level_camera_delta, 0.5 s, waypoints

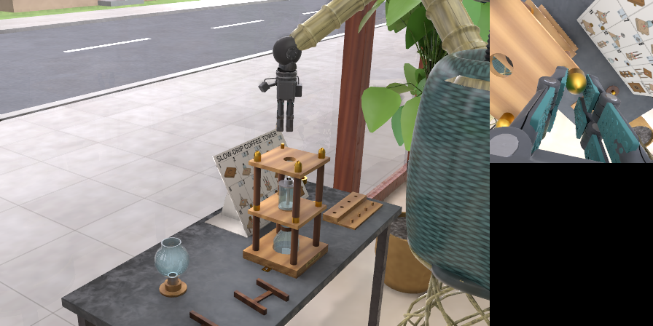R 131 511 1665, 1 100 1, 6 -1 100, 21. Base. Camera 919, 0 36 93, 100 -1 0

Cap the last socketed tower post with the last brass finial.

R498524486499504500479 B500500500
